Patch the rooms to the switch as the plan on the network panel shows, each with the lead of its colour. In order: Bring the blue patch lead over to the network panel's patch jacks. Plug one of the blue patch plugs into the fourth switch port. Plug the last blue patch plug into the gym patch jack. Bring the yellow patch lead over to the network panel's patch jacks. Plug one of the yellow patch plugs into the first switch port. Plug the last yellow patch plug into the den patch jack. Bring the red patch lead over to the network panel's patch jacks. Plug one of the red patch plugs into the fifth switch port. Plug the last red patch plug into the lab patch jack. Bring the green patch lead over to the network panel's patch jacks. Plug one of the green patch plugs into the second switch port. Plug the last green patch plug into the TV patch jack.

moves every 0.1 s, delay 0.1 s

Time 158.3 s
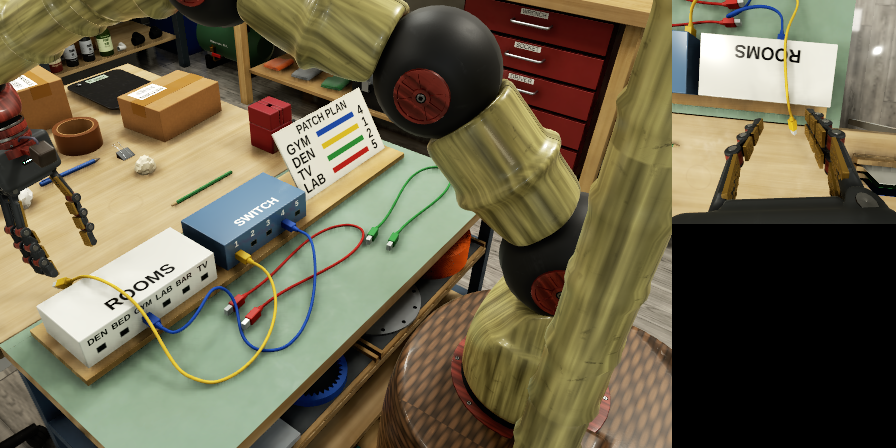C537 R396641420521597489449501414068e473533393

hold
R501498501
hold
R501499501499500500487
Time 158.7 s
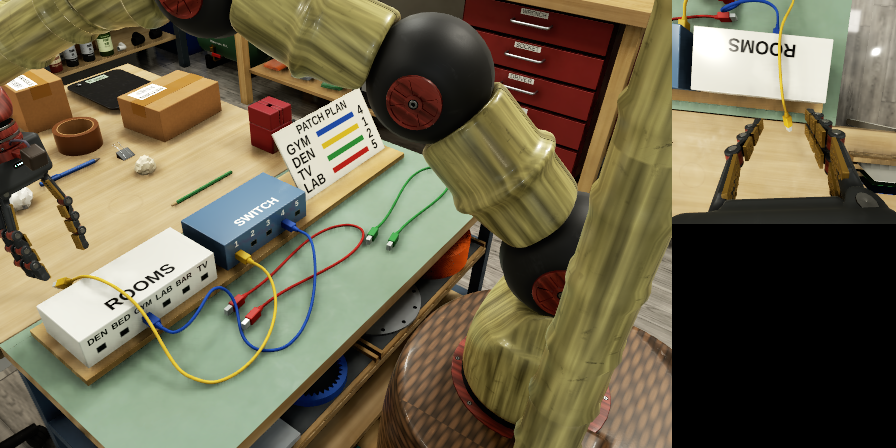C537 R394641419521597488449500414068e472535394

R501498502495501503500
R502497504490501507465
R503499507481502510500
R504502509473503509462
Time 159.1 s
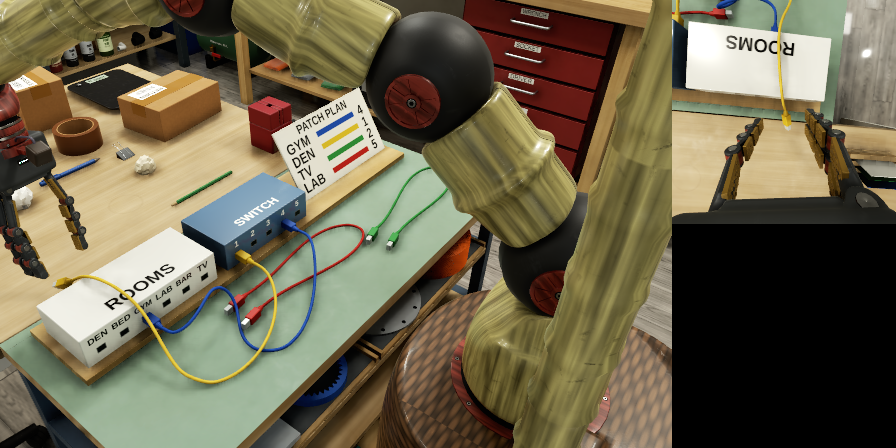C537 R393641420515596479449489415064e474535399

R504508510467505503500
R503511509467506497500
R503512506473506495500
R503507503482504495500
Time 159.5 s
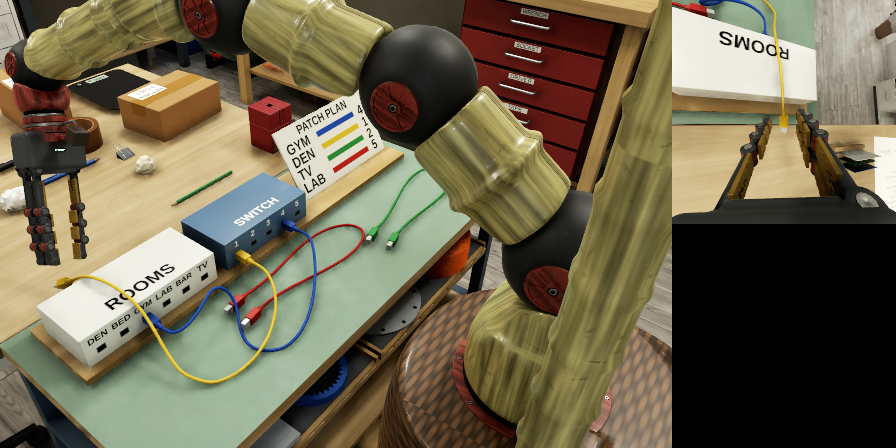C537 R394644424510582444445457428035e472549413

R504500500491502497500
R503498499
hold
hold
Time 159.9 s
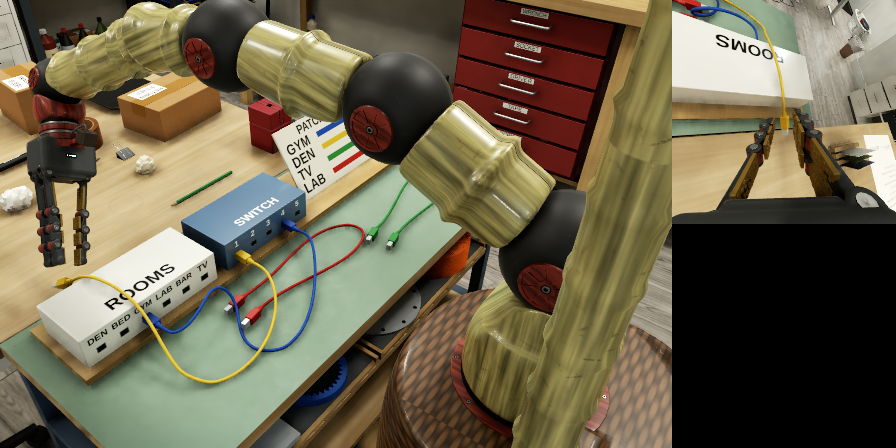C537 R394646425511571431440449438029e470560419

R502500500499500500500
hold
R502500499
R502500496500500502500
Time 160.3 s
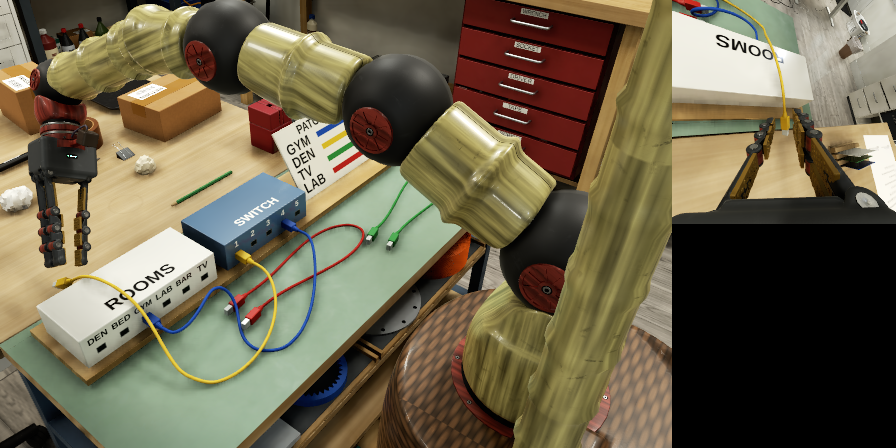C537 R394646425511570430440449439029e470561419

R504503492499500503503
R505506490498500504500
R504508489498499503500
R503509489499499502500
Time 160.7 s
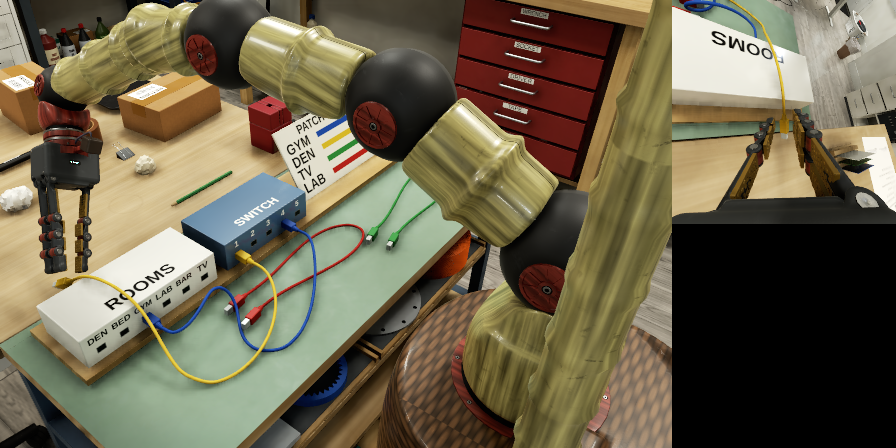C537 R395648422509570429441446440029e471559419

R502507491500500501500
R502504494
R502500497
R502499498
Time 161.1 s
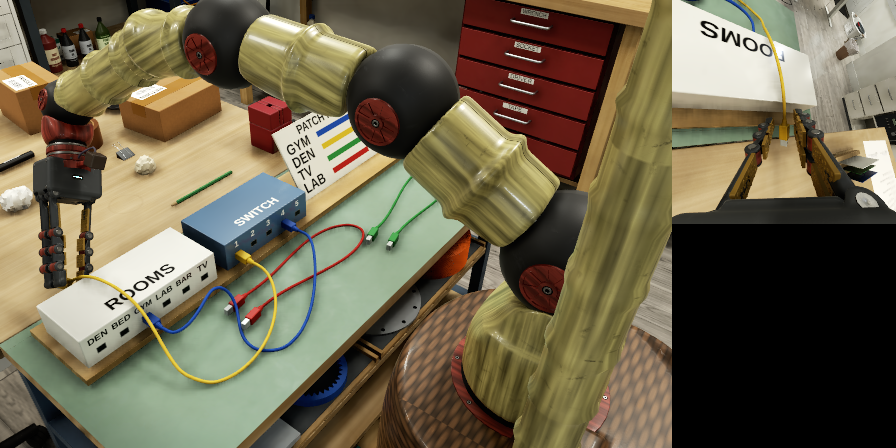C537 R396652418508569428443445440032e471559417

hold
hold
R501498500500500500468
hold
hold
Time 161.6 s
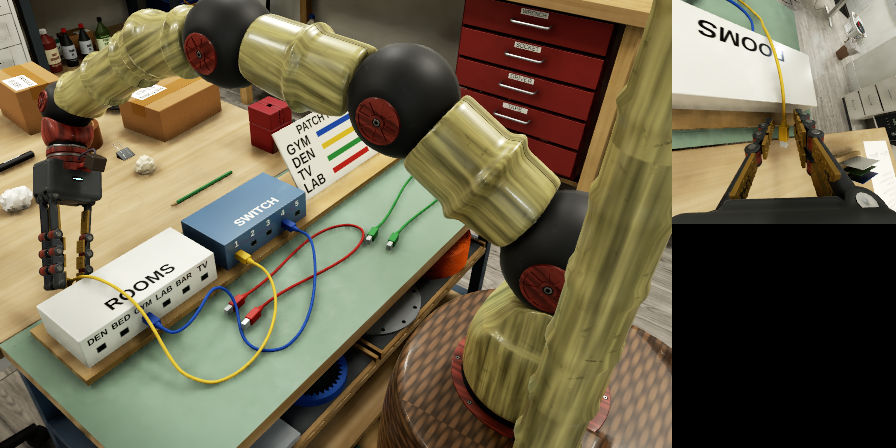C537 R396652418508569428443445440032e471558417

hold
hold
hold
hold
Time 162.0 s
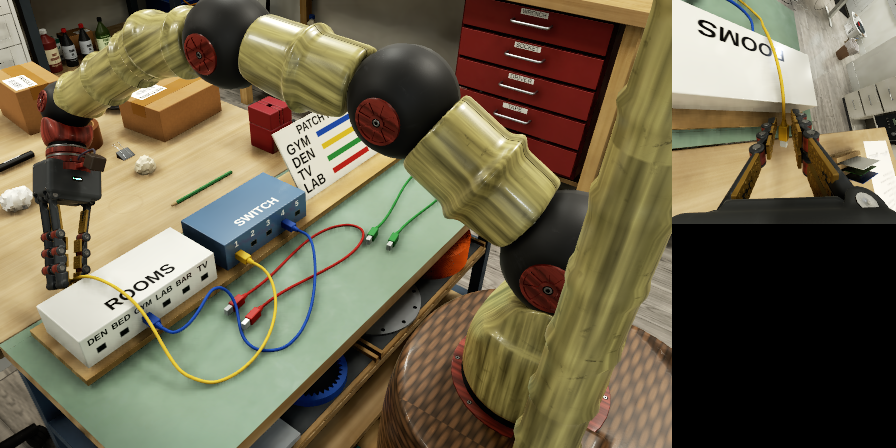C537 R396652418508569428443445440019e471558417

hold
hold
hold
hold
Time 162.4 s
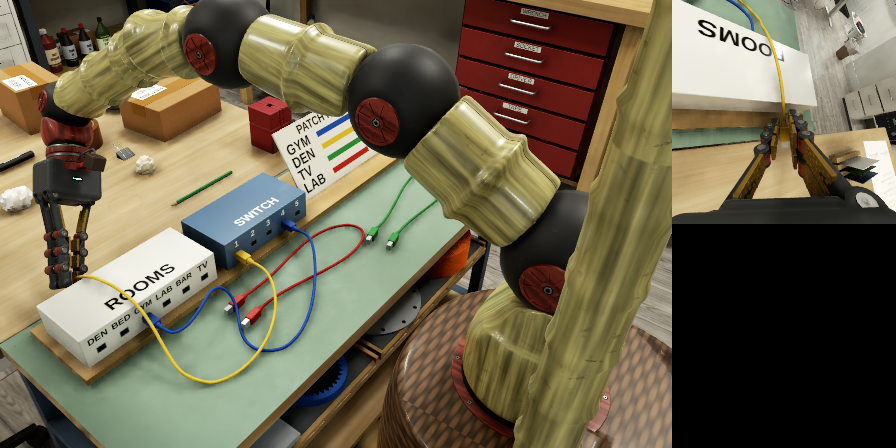C537 R396652418508569428443445440014e471558417

hold
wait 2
R502497500
hold
hold
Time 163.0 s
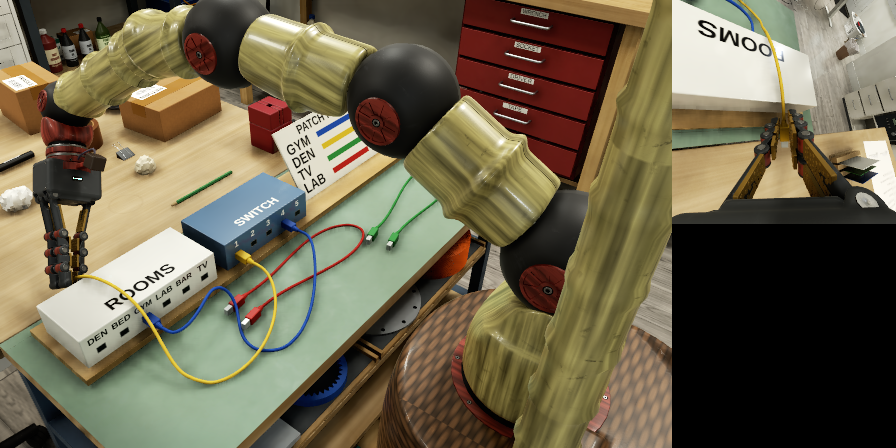C537 R396652418508569428443445440013e471558417

R502498499
hold
R502497500
R502491500502498501500
R503484499504495502500
R507473496508490504500
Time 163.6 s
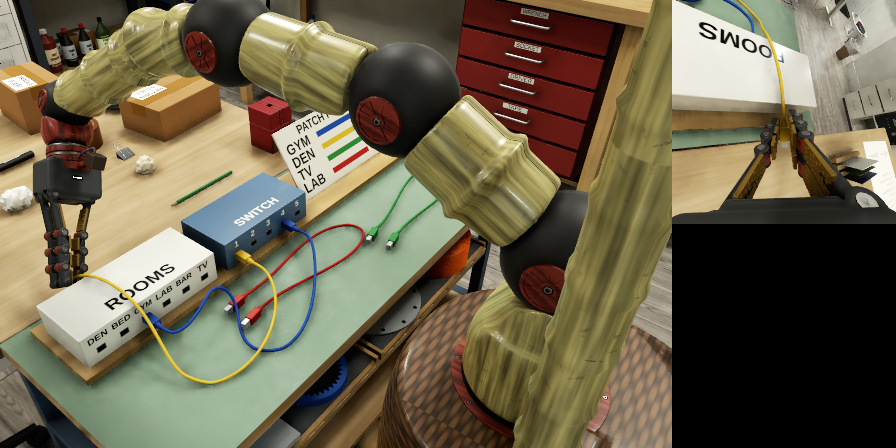C537 R396651418509570429443445439013e471557417

R511466492512485505500
R521468484517480508500
R531478475521476511500
R537487469521475513500
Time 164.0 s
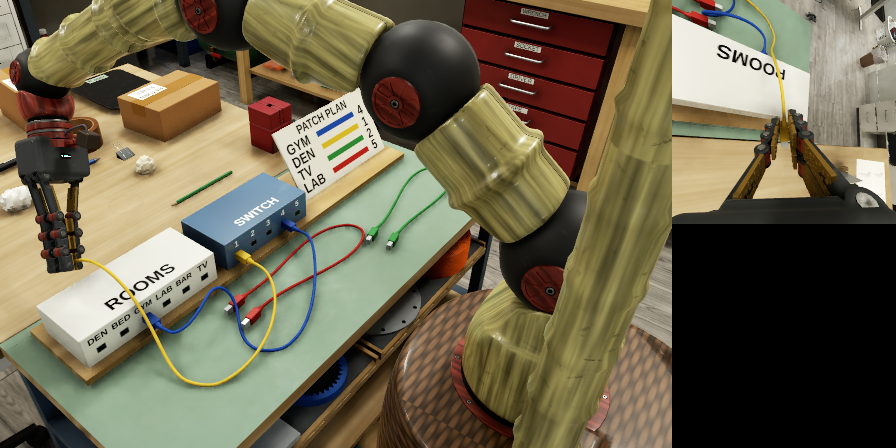C537 R400641415515581443461452422013e475541408

R537491468520476513500
R538496468519478513500
R539498467518480515500
R541501465516482515500
